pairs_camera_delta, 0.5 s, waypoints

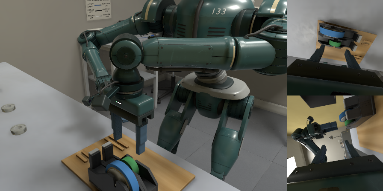R -56 37 671, 40 37 -84, 0 91 41, 60. L -34 105 540, -1 91 41, -72 -29 63, 66. Base. Camera 466, 0 -91 -41

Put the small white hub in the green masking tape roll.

R: position x=+0 y=+0 z=+0 | L: position x=+0 y=-23 z=-10 rotation rx=+0.0 ry=+0.0 rz=+0.1 grip=+44 | base forward=+0 left=+0 turn_left=+0.0
